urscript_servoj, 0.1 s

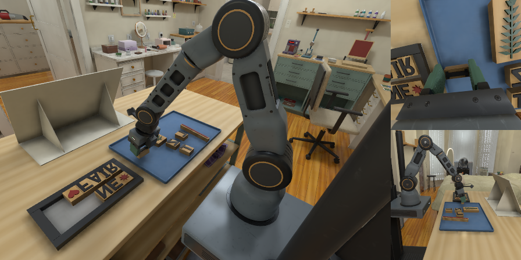R joints -10 18 125 -11 17 -160, 483 64 897, 34 0 -94, 0 -100 0, 49. Torso joints 473. Base. Camera 29 413 1351, 45 -71 -55, -81 -58 8
servoj([-0.1755, 0.3228, 2.1776, -0.1956, 0.3008, -2.7841])
rq_move(123)
set_torso([0.473])
set_base([0.000, 0.000, 0.0000])

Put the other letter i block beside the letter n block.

servoj([-0.1919, 0.2695, 2.1846, -0.1885, 0.3230, -2.7276])
rq_move(150)
set_base([0.000, 0.000, -0.0003])
